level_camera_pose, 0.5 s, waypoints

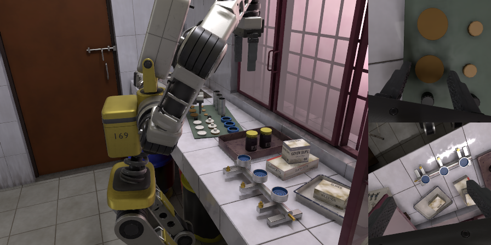R 162 182 832, 0 100 0, -12 0 99, 110. L 36 640 1633, 1 97 25, 100 0 -3, 57. Base. Camera 1506, -1 40 92, 100 4 0
R540546458500600500488500599110 L509660658501597525600500497057 B500500500

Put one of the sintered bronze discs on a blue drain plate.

R540545458 L509663659501597525600500496057
